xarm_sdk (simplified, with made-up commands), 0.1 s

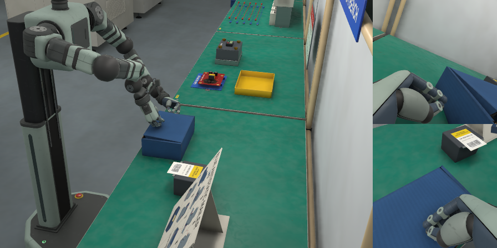R 474 -20 111, 28 63 -72, 43 -76 -49, 0, tips 9 37 102, 19 40 105, 3 43 106, -10 41 102. L 469 168 53, 15 -96 -23, -99 -16 2, 0, tips 11 -38 101, 20 -41 105, 3 -42 105, -10 -42 102. Base. Camera 935 -1534 940, -20 86 -47, 97 24 2
right.set_servo_cartesian([474.0, -20.4, 110.7, -145.7, -29.0, 11.4])
right.set_gripper_position(0)
right.move_thumb(9.4, 37.0, 101.9)
right.move_index(18.7, 40.1, 104.8)
right.move_middle(2.6, 42.9, 105.7)
right.move_ring(-10.2, 40.6, 101.7)
left.set_servo_cartesian([468.9, 168.0, 53.3, 176.1, -76.5, -76.9])
left.set_gripper_position(0)
left.move_thumb(10.7, -38.3, 101.3)
left.move_index(19.6, -40.9, 105.0)
left.move_middle(2.8, -41.9, 105.3)
left.move_ring(-10.2, -42.0, 102.3)
base.move(0.0, 0.0, 0.0)

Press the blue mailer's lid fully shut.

right.set_servo_cartesian([474.4, -20.0, 104.7, -145.7, -29.1, 11.4])
right.move_thumb(8.6, 36.4, 102.0)
right.move_index(18.4, 38.8, 104.8)
right.move_middle(2.6, 41.7, 105.7)
right.move_ring(-10.5, 42.1, 102.4)
left.set_servo_cartesian([469.0, 168.0, 53.2, 176.1, -76.5, -77.0])
left.set_gripper_position(5)
left.move_thumb(9.4, -37.7, 101.5)
left.move_index(19.6, -40.1, 104.5)
left.move_middle(3.1, -41.8, 105.7)
left.move_ring(-10.2, -42.7, 102.3)
